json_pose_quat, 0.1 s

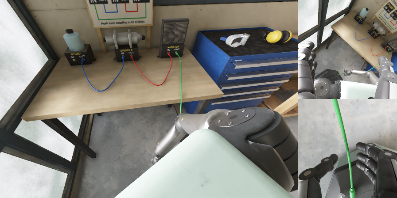R 250 -239 287, 6 -12 -99, -92 -40 -1, 38, tips 0 -29 145, 23 26 147, 0 27 147, -23 26 147. L 185 228 1391, 77 -18 -62, 8 -92 38, 126, tips 0 76 145, 23 -74 147, 0 -74 147, -23 -74 147. Base. Head -36 49. Camera 114 -46 1339, 53 -39 -75, -59 -81 0
{"right": {"position": [0.250, -0.239, 0.287], "rotation": [0.033, 0.834, -0.548, 0.056], "gripper": 0.038, "thumb": [0.000, -0.029, 0.145], "index": [0.023, 0.026, 0.147], "middle": [0.000, 0.027, 0.147], "ring": [-0.023, 0.026, 0.147]}, "left": {"position": [0.185, 0.228, 1.391], "rotation": [0.156, 0.891, 0.117, 0.410], "gripper": 0.126, "thumb": [0.000, 0.076, 0.145], "index": [0.023, -0.074, 0.147], "middle": [0.000, -0.074, 0.147], "ring": [-0.023, -0.074, 0.147]}, "base": [0.000, 0.000, 0.000], "head": [-0.628, 0.849]}

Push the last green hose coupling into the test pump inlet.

{"right": {"position": [0.249, -0.240, 0.272], "rotation": [0.045, 0.833, -0.547, 0.074], "index": [0.023, 0.027, 0.147], "middle": [0.000, 0.028, 0.147], "ring": [-0.023, 0.027, 0.147]}, "left": {"position": [0.185, 0.229, 1.391]}}
